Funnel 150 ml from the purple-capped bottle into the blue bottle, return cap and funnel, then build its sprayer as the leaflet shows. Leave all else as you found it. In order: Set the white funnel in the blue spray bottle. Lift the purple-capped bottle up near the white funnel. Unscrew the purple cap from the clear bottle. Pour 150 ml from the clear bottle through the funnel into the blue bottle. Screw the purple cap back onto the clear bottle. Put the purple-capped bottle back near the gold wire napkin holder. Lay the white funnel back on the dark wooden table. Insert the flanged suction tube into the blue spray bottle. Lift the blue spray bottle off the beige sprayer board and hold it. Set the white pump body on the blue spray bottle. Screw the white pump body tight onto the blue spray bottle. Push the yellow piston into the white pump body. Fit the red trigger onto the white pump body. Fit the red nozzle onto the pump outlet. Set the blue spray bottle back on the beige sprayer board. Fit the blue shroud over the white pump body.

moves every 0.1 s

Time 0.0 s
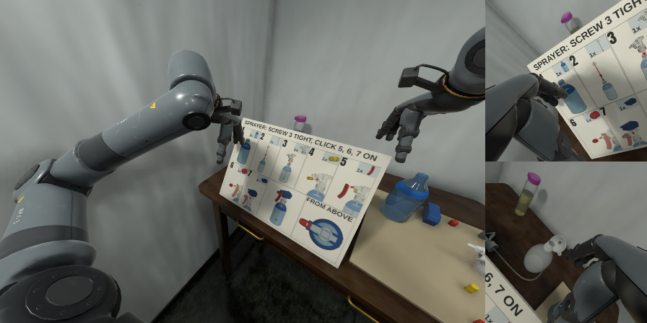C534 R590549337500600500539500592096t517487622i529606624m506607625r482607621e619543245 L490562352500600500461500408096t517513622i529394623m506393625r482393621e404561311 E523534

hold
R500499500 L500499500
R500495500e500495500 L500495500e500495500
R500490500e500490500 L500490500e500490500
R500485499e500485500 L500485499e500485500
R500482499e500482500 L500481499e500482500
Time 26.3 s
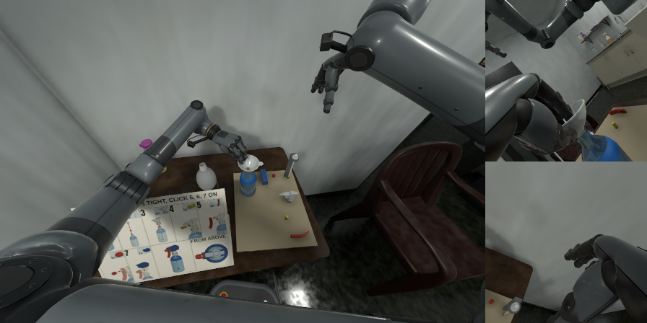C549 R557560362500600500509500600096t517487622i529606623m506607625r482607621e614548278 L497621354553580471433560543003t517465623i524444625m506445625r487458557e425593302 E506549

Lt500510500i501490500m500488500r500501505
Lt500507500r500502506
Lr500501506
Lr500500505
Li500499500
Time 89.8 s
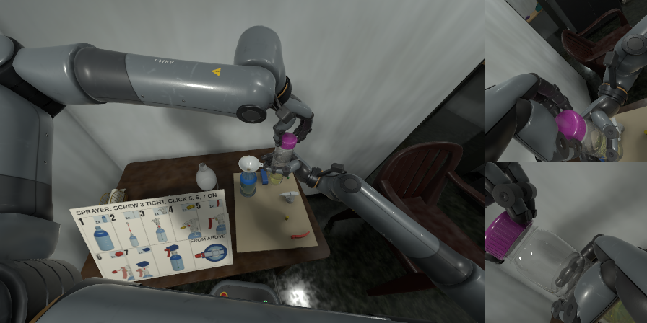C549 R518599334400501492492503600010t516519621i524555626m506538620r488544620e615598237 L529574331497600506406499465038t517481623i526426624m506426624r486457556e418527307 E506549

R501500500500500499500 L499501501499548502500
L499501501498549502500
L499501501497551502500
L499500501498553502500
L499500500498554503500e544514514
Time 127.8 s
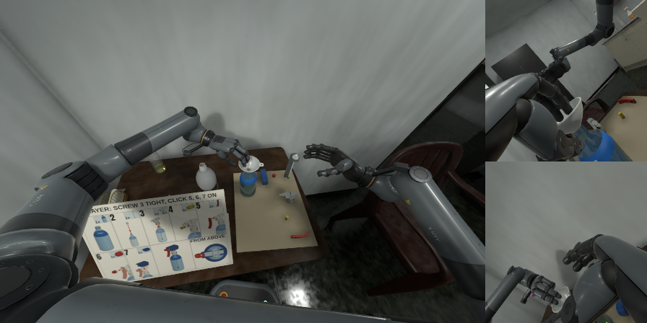C549 R557598334400501492492503600084t517496623i528597625m506597624r483597621e613600224 L496623351555582483423557529035t517479624i526427625m506427625r487460567e406580298 E506549

L500500500
hold
Lt500497500i500502500m500503500
Lt500495500i500505500m500505500
Lm500505500
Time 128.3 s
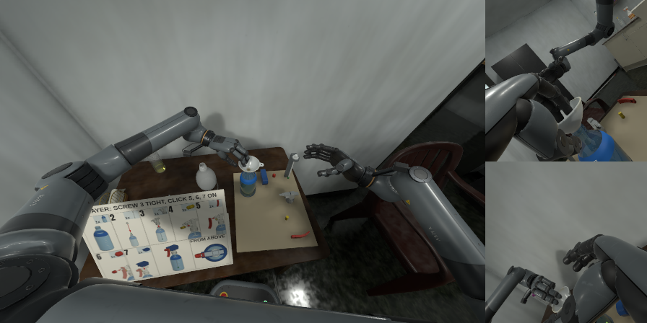C549 R557598334400501492492503600084t517496623i528597625m506597624r483597621e613600224 L496623351555582483423557529029t517476624i526430625m506430625r487460567e406580298 E506549

Lt500495500i500505500m500506500
Lt500496500i500505500m500506500
Lt500496500i500505500m500506500
Lt499496500i500505500m500506500
Lt499496500i500505500m500506500
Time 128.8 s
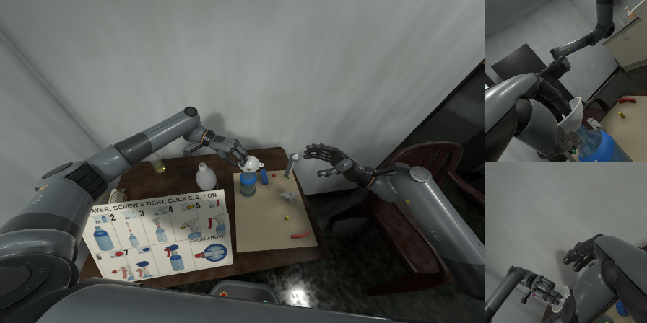C549 R557598334400501492492503600084t517496623i528597625m506597624r483597621e613600224 L496623351555582483423557529015t517470624i525437625m506439625r487460567e406580298 E506549

Lt500496500i500505500m500506500
Lt500495500i500505500m500506500
Lt500495500i500505500m500506500
Lt500495500i500505500m500506500
Lt500495500i499505500
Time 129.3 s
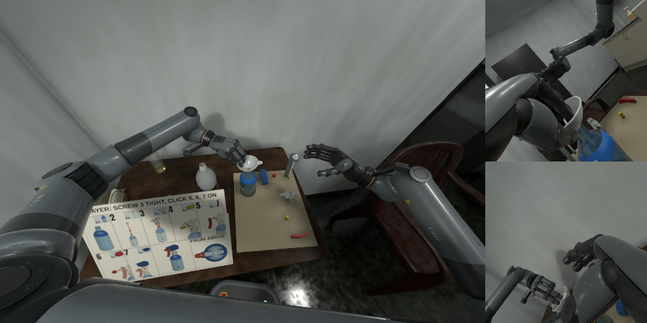C549 R557598334400501492492503600084t517496623i528597625m506597624r483597621e613600224 L496623351555582483423557529002t517464624i524444625m506447625r487460567e406580298 E506549

Lt500499500i500503500m500502499
Lt501492497i500503498m500504497r500500499
Lt502484494i500506497m500507496r500500497
Lt503479492i499508496m500509495
Lt502482492i499509496r500500497
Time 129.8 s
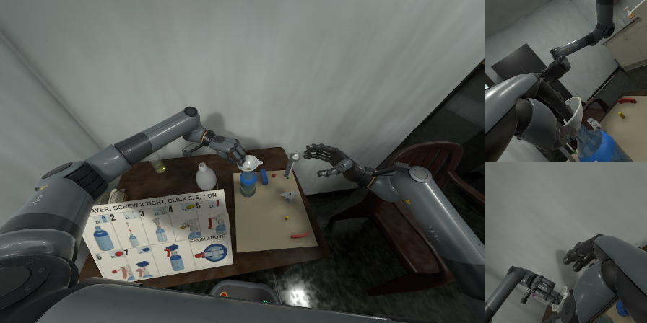C549 R557598334400501492492503600084t517496623i528597625m506597624r483597621e613600224 L496623351555582483423557529000t517461623i524445624m506448624r487460564e406580298 E506549

L500500500t502482493i499510496m500510495r500500497
Lr500500497
Lr500500497
hold
L500499500m500509495r500500497
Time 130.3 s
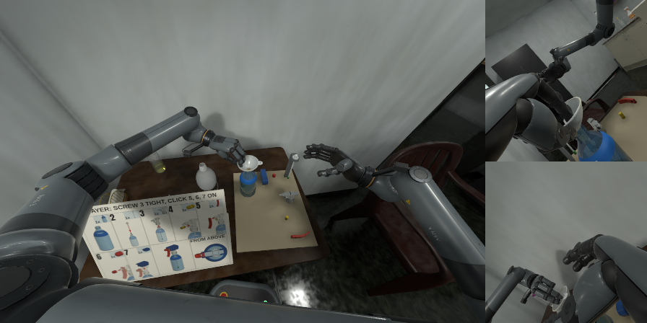C549 R557598334400501492492503600084t517496623i528597625m506597624r483597621e613600224 L496623351555582483423557529000t517462623i524445624m506449624r487460560e406580298 E506549

L500495500
L500490500
L500485500r500499498
L500481500
L499480500
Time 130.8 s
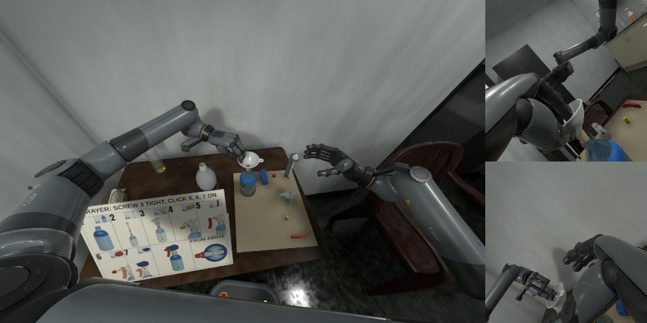C549 R557598334400501492492503600084t517496623i528597625m506597624r483597621e613600224 L496616352555582483423557529000t517461623i524445624m506449624r487459557e405578298 E506549

L499482500r500498499
L500486499e497492501
L500490499e497492501
hold
hold
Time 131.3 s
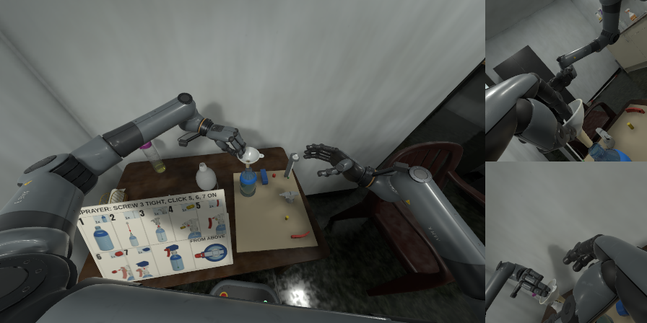C549 R557598334400501492492503600084t517496623i528597625m506597624r483597621e613600224 L496611351554582483423557529000t517461623i524445624m506449624r486457556e403574298 E506549

hold
L495498505503500502500
L489497510507501504500
L482497515512501505500
L475500520516501507500
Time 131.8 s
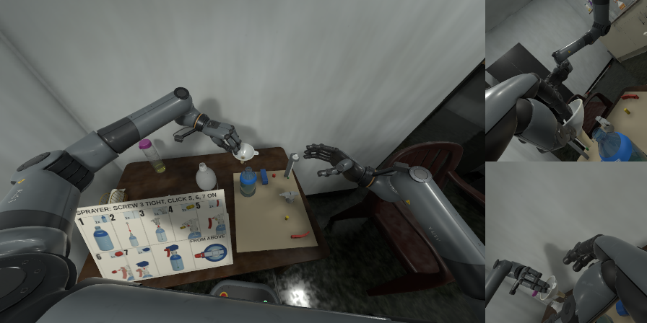C549 R557598334400501492492503600084t517496623i528597625m506597624r483597621e613600224 L490610357549587494420548537000t517461623i524445624m506449624r486457556e402572298 E506549

L471504523517502508500
L469509525517502508500
L468514527517502508500e497493499
L467519528517502508500e498495499
L467523528517501508500e498499498
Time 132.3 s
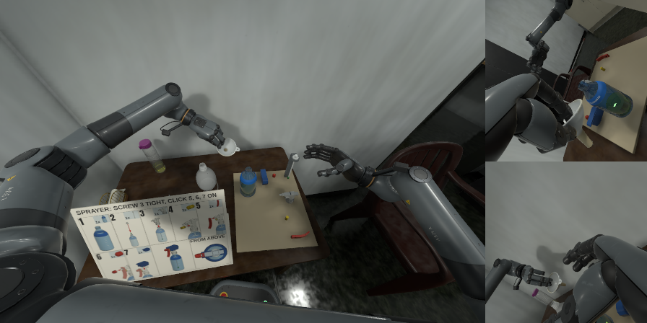C549 R557598334400501492492503600084t517496623i528597625m506597624r483597621e613600224 L472618372536591521417522551000t517461623i524445624m506449624r486457556e401569298 E506549

L467528528517501508500e500503499
L466531527517502508500
L467534527517502508500
L470537525517501508500
L471539524517501508500
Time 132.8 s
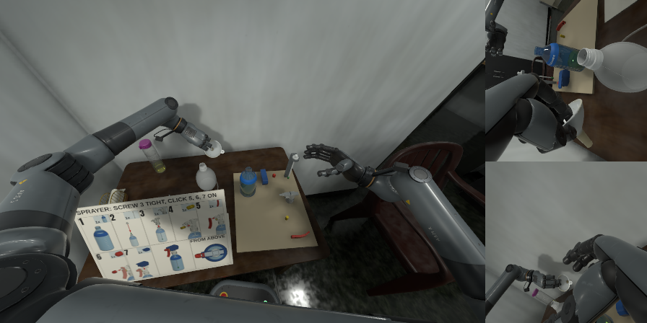C549 R557598334400501492492503600084t517496623i528597625m506597624r483597621e613600224 L454636387525585547418493556000t517461623i524445624m506449624r486457556e402573298 E506549

L473542522517501508500
L476543521516501507500e508514500
L482541515513501506500
L488535510509500504500
L495527504
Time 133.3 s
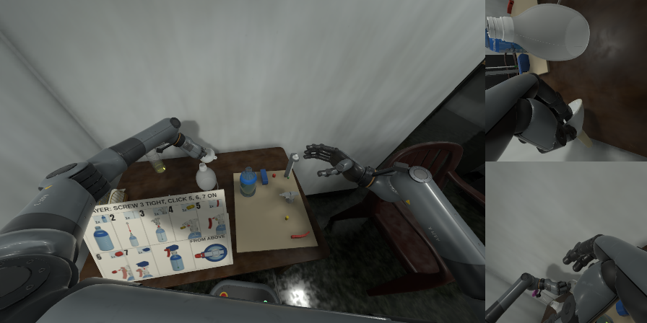C549 R557598334400501492492503600084t517496623i528597625m506597624r483597621e613600224 L444656396518574565421472554000t517461623i524445624m506449624r486457556e407581298 E506549

L499519501
L501511500
L500506500
hold
hold
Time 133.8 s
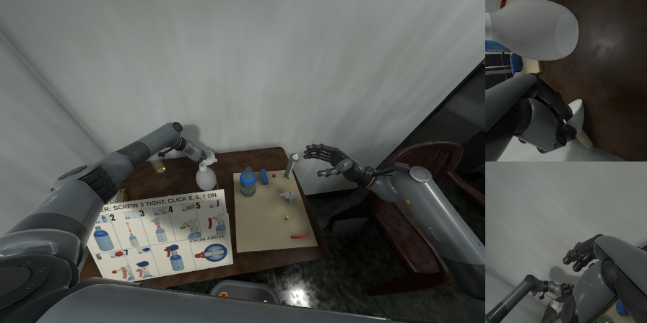C549 R557598334400501492492503600084t517496623i528597625m506597624r483597621e613600224 L444661396518574565420472554000t517461623i524445624m506449624r486457556e410584299 E506549

hold
L500500500t501491497i500505498m500504498
Lt500499500i500501500m500501500
Lt500501500i500499500m500499500
Lt500502500i500498500m500498500
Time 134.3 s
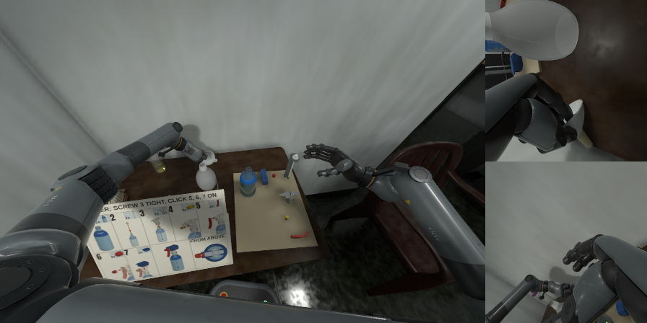C549 R557598334400501492492503600084t517496623i528597625m506597624r483597621e613600224 L444661396517574565420472553001t516463623i524444625m506447625r486457556e410584299 E506549

Lt500502499i500498499m500498499
Lt500502500i500497500m500497500
Lt500508500i501492500m500489500r500502504
Lt500513500i501487500m500484500r500503506
Lt500510500i501490500r500502507
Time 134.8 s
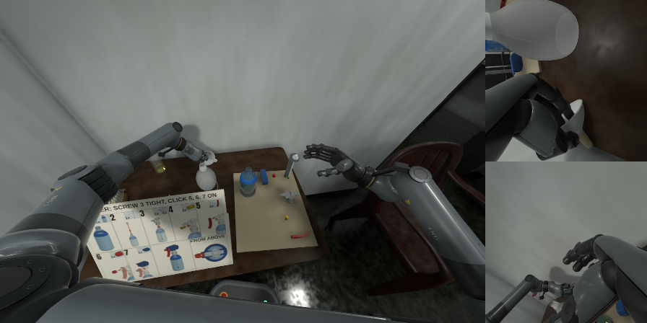C549 R557598334400501492492503600084t517496623i528597625m506597624r483597621e613600224 L444661396517574565420472553022t516473623i525434624m506434624r487459560e410584299 E506549

Lt500506500r500501506
Lr500500505
hold
L499494496
L497484490
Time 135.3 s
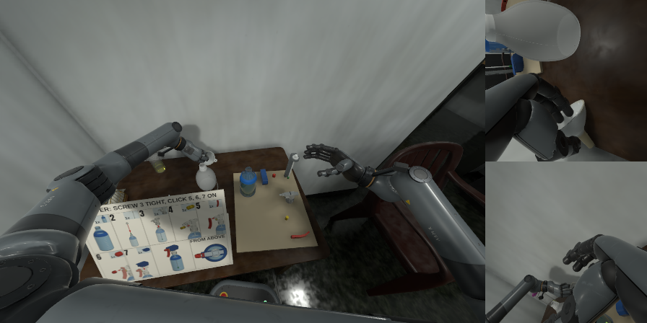C549 R557598334400501492492503600084t517496623i528597625m506597624r483597621e613600224 L443659395517574565420472553029t516476623i526431624m506430624r487460566e408583298 E506549

L496477485
L496475483e473485486
L497480487
hold
L500499499
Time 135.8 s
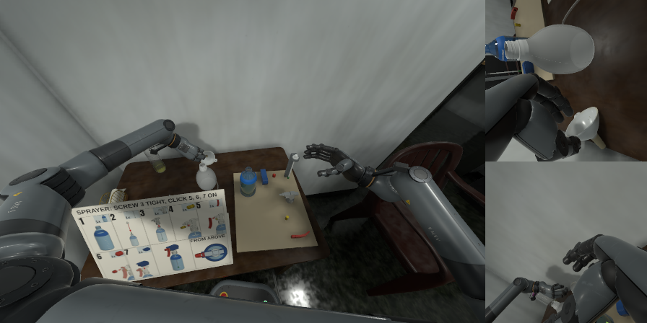C549 R557598334400501492492503600084t517496623i528597625m506597624r483597621e613600225 L442650389517574565420472553029t516476623i526431624m506430624r487460566e397578292 E506549

hold
hold
Ri500501500
Rt500498500i500503500m500502500r501493500
Rt500495500i500505500m500505501r503466492
